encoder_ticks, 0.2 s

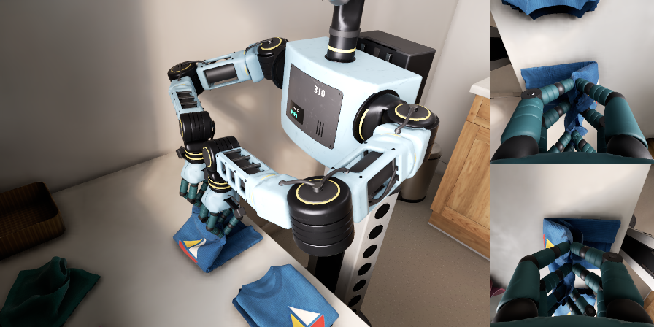R joints 68 39 -82 120 -107 91 65, 371 -88 126, 0 3 -100, -97 -24 -1, 0, tips 19 -10 129, 19 5 128, -19 7 128, -19 -8 129. L joints 85 24 -101 113 -100 78 97, 360 15 115, 0 -4 -100, 99 10 0, 0, tips 19 11 129, 19 -5 127, -19 -8 129, -19 8 129. Torso joints 714. Base. Camera 629 626 759, -40 -73 -56, -89 46 3
2820,2496,1115,3414,825,3085,2789,0,19,-10,129,19,5,128,-19,7,128,-19,-8,129,3015,2320,899,3335,911,2933,3146,0,19,11,129,19,-5,127,-19,-8,129,-19,8,129,714,0,0,2048

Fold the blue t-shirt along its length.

2810,2511,1107,3439,814,3079,2792,1,18,7,120,19,-19,112,-19,-19,112,-19,18,112,3011,2309,890,3343,899,2933,3158,0,19,-7,120,19,19,112,-19,19,112,-19,-19,112,714,0,0,2048
